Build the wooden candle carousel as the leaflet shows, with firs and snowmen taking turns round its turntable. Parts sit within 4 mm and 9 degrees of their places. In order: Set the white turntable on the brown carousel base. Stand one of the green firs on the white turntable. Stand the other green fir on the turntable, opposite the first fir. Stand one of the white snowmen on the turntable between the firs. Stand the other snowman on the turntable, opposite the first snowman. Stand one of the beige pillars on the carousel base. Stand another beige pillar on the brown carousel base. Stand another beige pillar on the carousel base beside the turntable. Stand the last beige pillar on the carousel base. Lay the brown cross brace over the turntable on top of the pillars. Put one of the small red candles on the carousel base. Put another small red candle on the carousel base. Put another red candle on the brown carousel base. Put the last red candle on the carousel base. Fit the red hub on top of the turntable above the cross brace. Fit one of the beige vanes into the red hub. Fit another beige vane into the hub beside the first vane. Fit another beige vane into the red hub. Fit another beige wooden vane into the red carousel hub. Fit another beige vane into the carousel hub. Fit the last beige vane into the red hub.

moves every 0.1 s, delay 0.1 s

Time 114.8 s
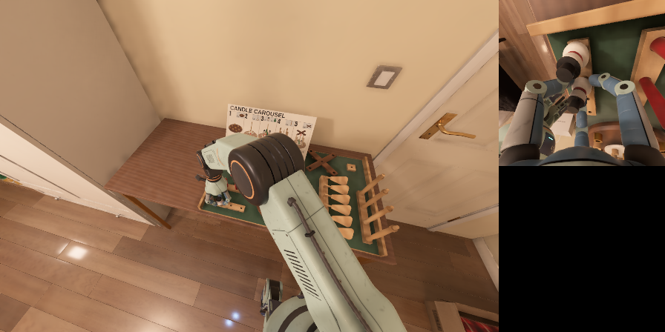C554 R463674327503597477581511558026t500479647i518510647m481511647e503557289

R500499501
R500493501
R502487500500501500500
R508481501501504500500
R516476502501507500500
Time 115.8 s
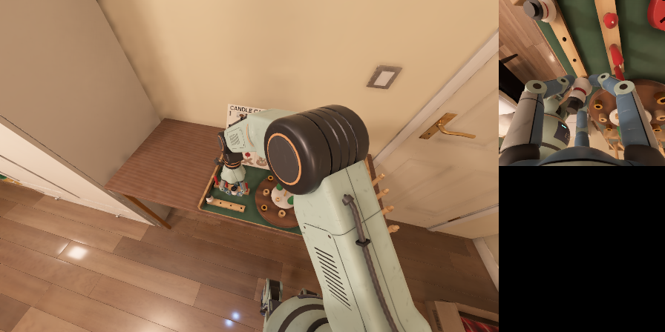C554 R484655331497598479593510534025t500479646i518510647m482511646e517541285

R553487523500517501500
R553492526500517501500
R552495527500517501500
R553496525500516502500i489496495m510492495
R556495521499516503500
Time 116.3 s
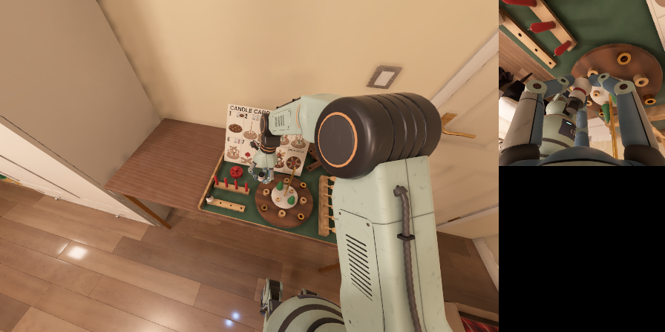C554 R512649344488597481599513502025t500479646i518510647m482511646e535537287

R556496512499517502500
R556499502498519502500
R548507486497522501500
R538515474496524500500
R524518474497520499500
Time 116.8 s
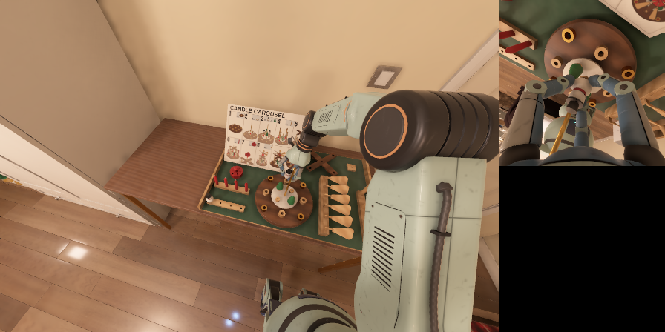C554 R540651344477596484592516465025t500479646i517510646m481510647e551536287

R513519481498513499500
R506518489498507499500
R502515497i491495496m511493495
R500509500
R500503500
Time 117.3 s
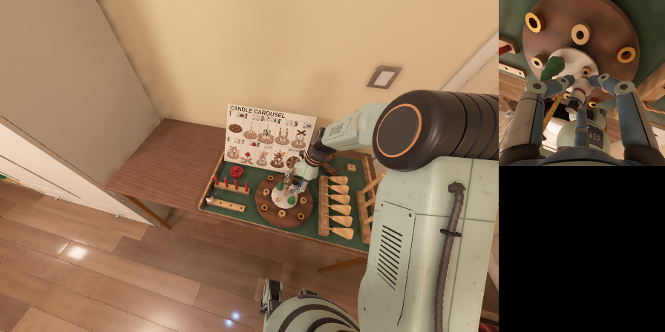C554 R546660337475596485585514449025t500479646i517510646m481510647e556537287

hold
hold
hold
R499500501499500502500
R499501501498500504500
R500503501498500505500
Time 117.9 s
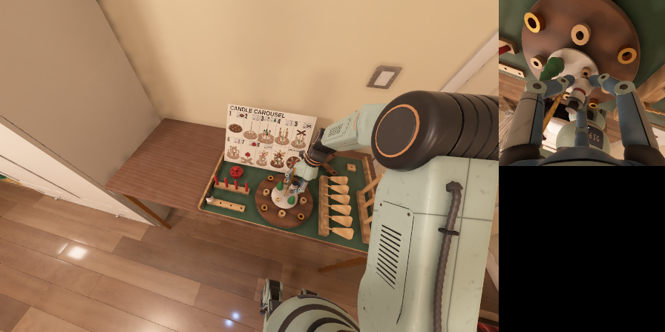C554 R546660337474595484585515449025t500479646i517510646m481510647e557538288

R501504501498500504500
R501504501
R500504500500500501500
R499504500
R500503500
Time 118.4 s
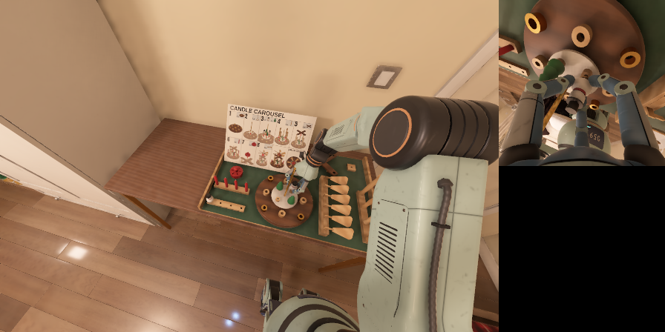C554 R546662338469593482584518449025t500479646i517510646m481510647e558540290

R500503500
R500503500
R500502500
hold
hold
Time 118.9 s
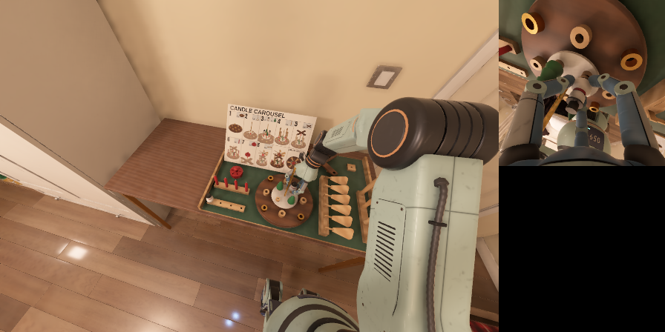C554 R546663338469593482584518449025t500479646i517510646m481510647e558541290

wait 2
R500503500500501500500
R500505500t500506497i494496497m509495496
Rt500502499i498499499m503498499
Rt500499500i501501500m499500500
Rt500497500i502502500m497501500
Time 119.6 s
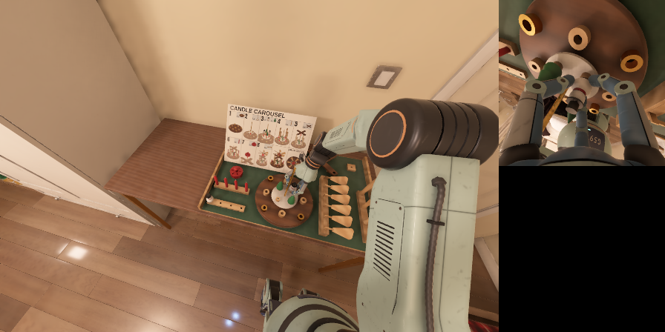C554 R546664337469593482583518448026t500479646i518510646m481511647e559541291

Rt500495500i504503500m496502500
Rt500493500i507504500m495503500
Rt500496500i505503500m496503500
Rm498502500
Ri501500500
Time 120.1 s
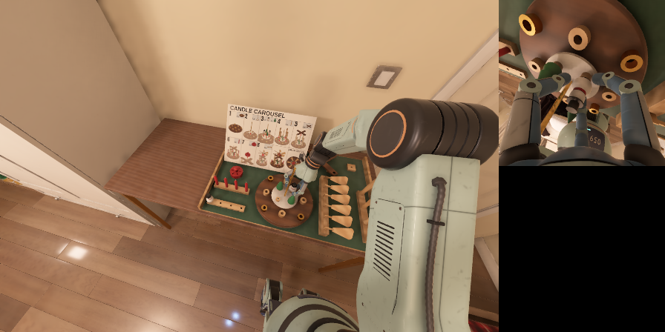C554 R546664338469593482583518448041t500472646i524514647m475514647e559541291

hold
hold
R500493500
R500484500
R500474499
R500468500500498500500t500499500i501500500
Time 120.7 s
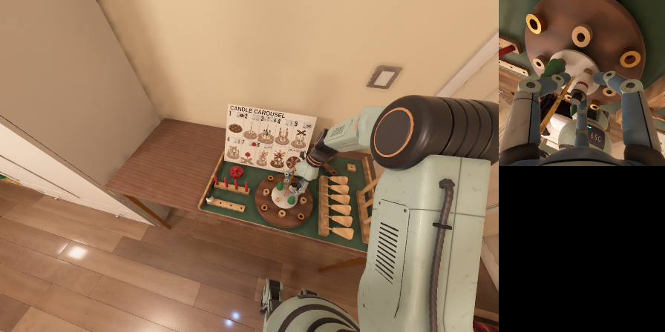C554 R546660337469593482583518448041t500472646i525514647m475514647e558539289

R497467505505488502500
R493469511510477503500
R487475514512470504500
R481482515513466504500
R474492514514465504500
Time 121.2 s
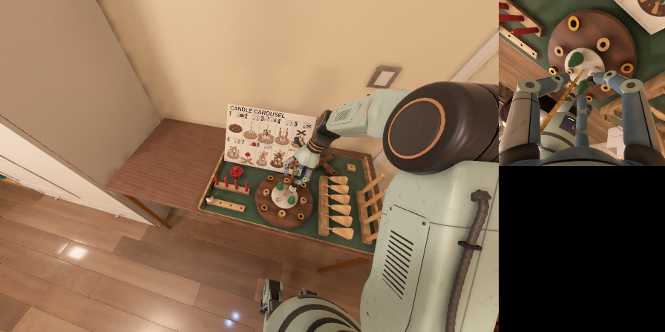C554 R542644342470594486595527485042t500471646i525514647m475514647e556532283

R468498512514465504500
R464502508513465503500
R462504503513465503500
R460505499513464503500
R461504495513465502500
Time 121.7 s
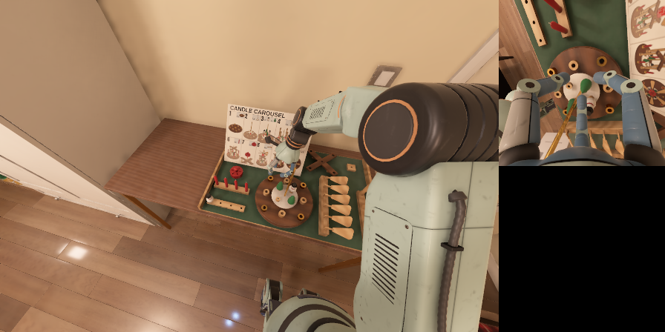C554 R523644347473596491579528554042t500471646i525514647m475514647e547532283

R461504492513466502500
R461504490512466502500
R460504489512465501500
R460504489513466500500
R460504489513466499500
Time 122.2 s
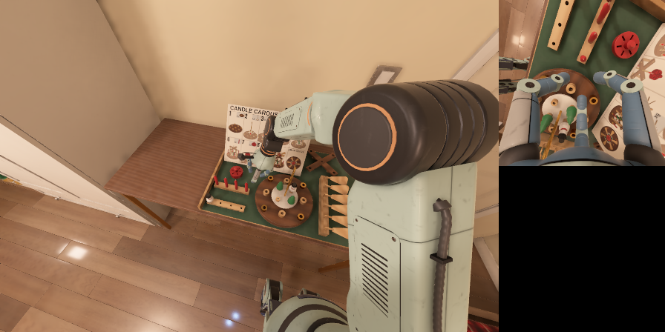C554 R501646342475597497526510596042t500471646i525514647m475514647e537530281

R461505490513465499500
R460506490511465499500
R461507491510465499500
R460507490510464499500
R460507490510465499500
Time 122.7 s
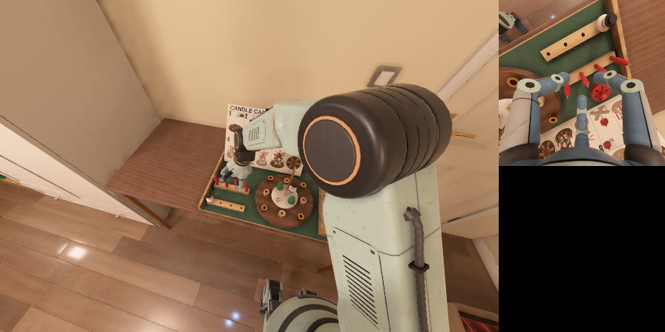C554 R479649337477597502460489591042t500471646i525514647m475514647e526530279

R460507490510465499500
R461508490509465499500
R462509490508467498500
R464510491508468498500
R472510493507475499500
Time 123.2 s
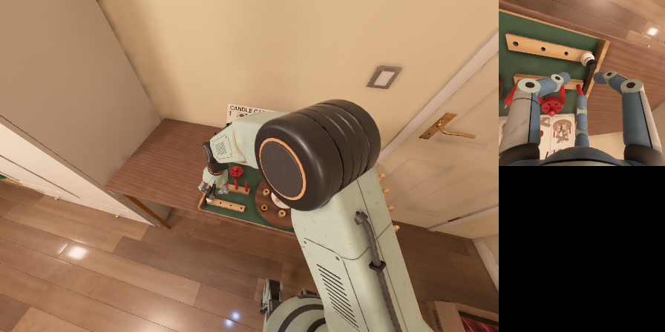C554 R456654331479598504410479539042t500471646i525514647m475514647e512536278

R481510496505483500500
R491513498502492500500
R498513500
R500509500500500500500
hold
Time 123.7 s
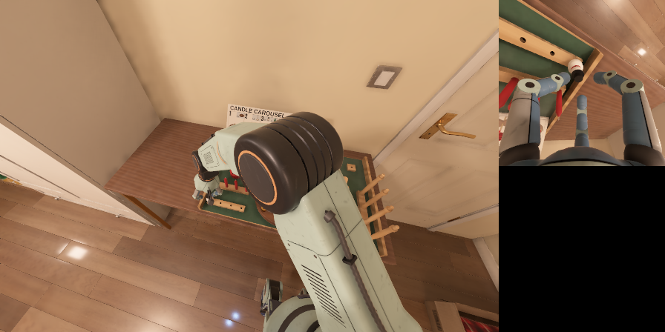C554 R451660330478598505405478524042t500471646i525514647m475514647e508540280

hold
hold
hold
R502505499
R503512498
R502522498
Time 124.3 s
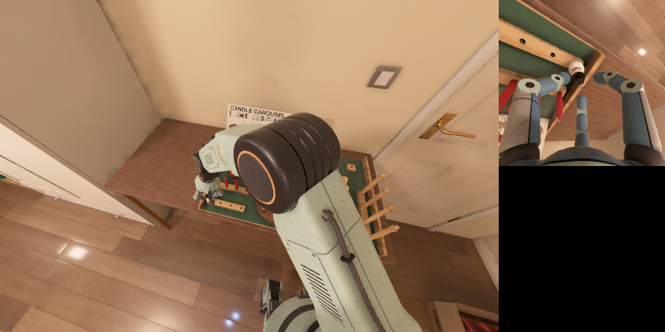C554 R452663330478597505405478524042t500471646i525514647m475514647e507541280

R501529499
R500525500
R500517500t500504500i496498500m505497500
R500508500
R500503500t500504500i496498500m505497500
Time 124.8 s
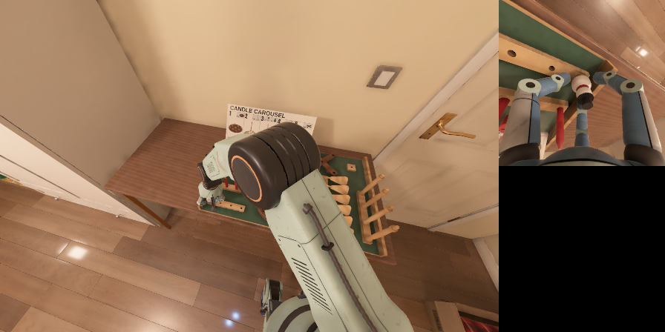C554 R452674329478598505405478524036t500473646i523513647m478513647e505548284

Rt500504500i495498500m505497500
Rt500504500i496498500m505497500
Rt500504500i496498500m505497499
Rt500501500i499499500m503498499
Rt500504498i494497497m507496496
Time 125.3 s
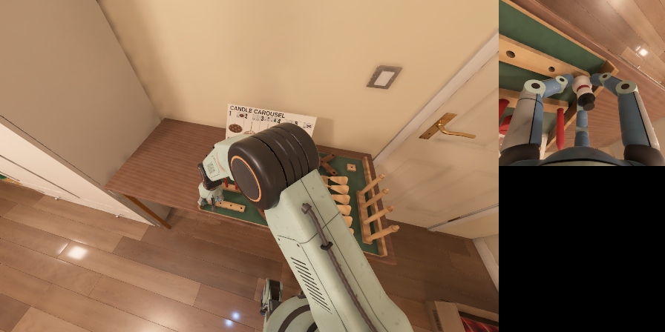C554 R452674329478597505405478524029t500477647i520511647m482511648e505548284

Rt500507497i490494495m511494495
Rt500509496i488493494m512493494
Ri489494495
R500499500t500505498i493496497m508496496
R500494500
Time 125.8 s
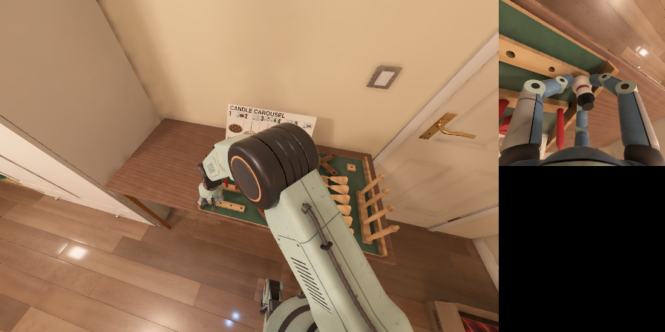C554 R452674329478597505405478524027t500478646i519511646m482510647e505548284

R501486500500501500500
R506478500498508499500
R513473499497516499500
R521472499496525498500
R528474499495531497500t500506497i491496496m509495496
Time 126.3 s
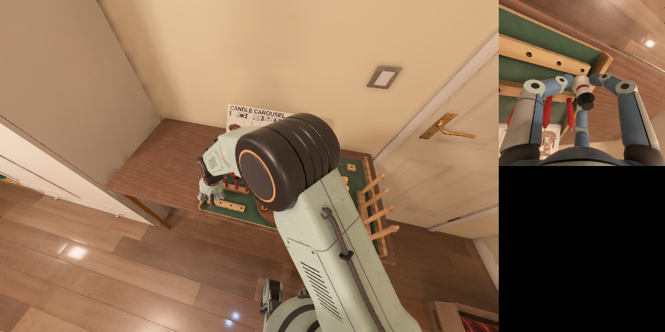C554 R457662329481598506413480546027t500477646i519510646m482510646e510539279

R533479498495533496500t500507497i490495496m510495496
R537483498496533496500t500508497i489495495m511494495
R539488498497533496500
R541490498498534497500
R542492499499534497500
